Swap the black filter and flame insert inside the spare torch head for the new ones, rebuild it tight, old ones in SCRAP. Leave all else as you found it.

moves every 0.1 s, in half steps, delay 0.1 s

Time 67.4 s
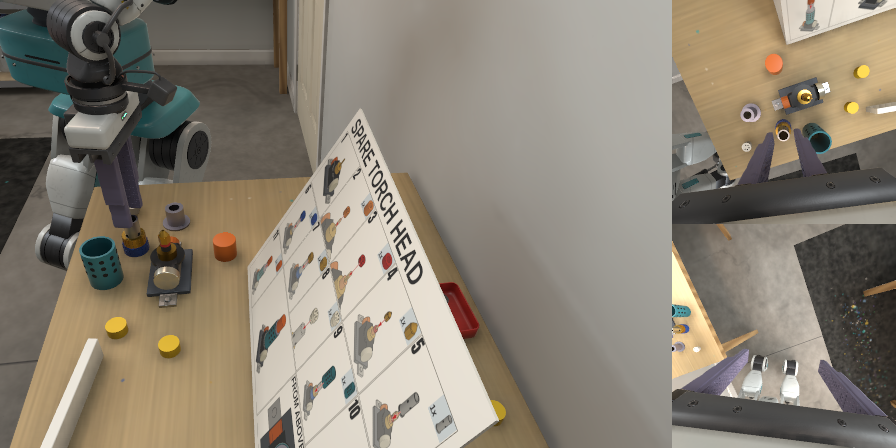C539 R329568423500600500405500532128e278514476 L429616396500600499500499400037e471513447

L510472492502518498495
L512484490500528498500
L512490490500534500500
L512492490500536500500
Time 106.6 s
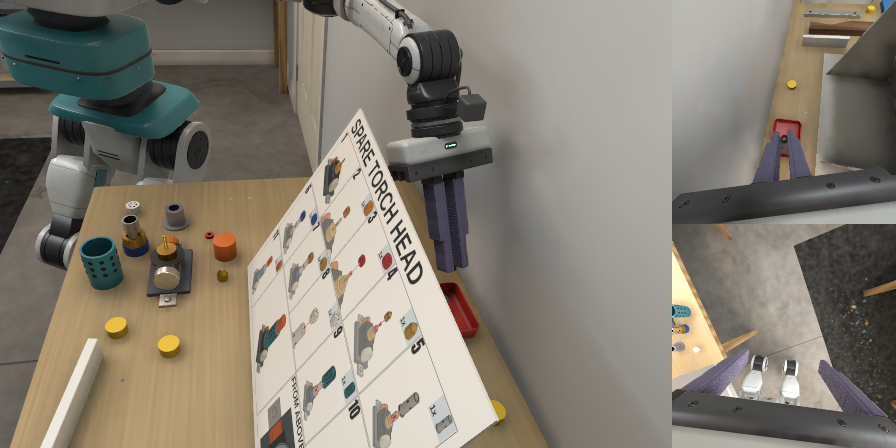C539 R329568423500600500405500532128e278514476 L544614369521587456411499455013e498553467

L502540492
L502520500
hold
hold
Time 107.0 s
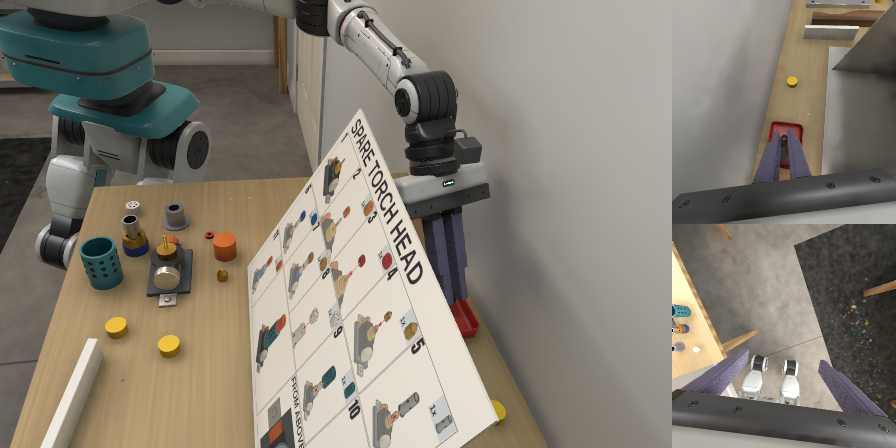C539 R329568423500600500405500532128e278514476 L545623366523586455411500455013e496557463

hold
hold
L498510500
L500522500
L500534500
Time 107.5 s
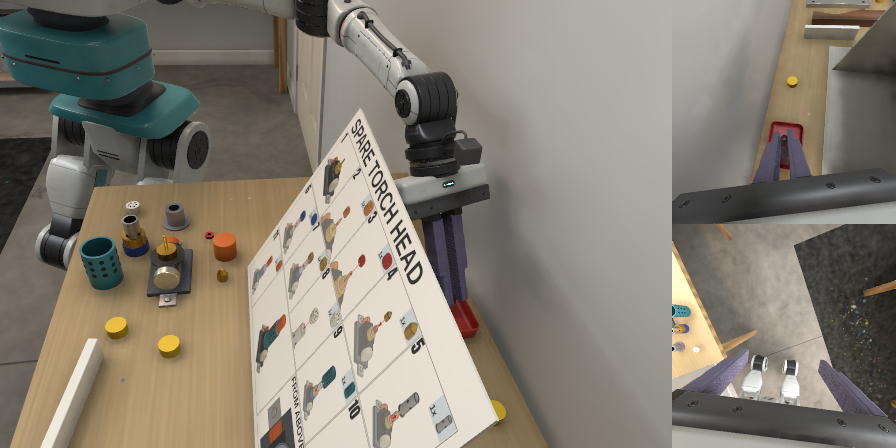C539 R329568423500600500405500532128e278514476 L545623366523587455411500455013e496558463

L500538500
L500528500
L502514500500500500510
L502506500500500500507
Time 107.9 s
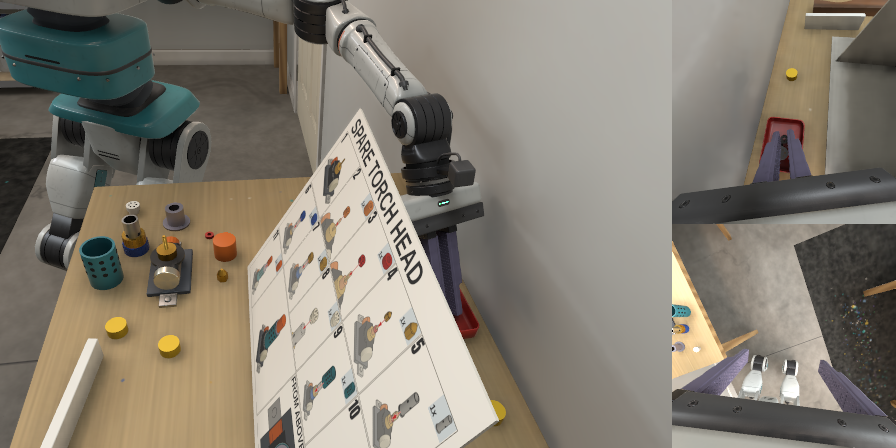C539 R330568423500600500405500532128e278514476 L545631366523586455411500455013e496560462

L500502500
hold
hold
hold
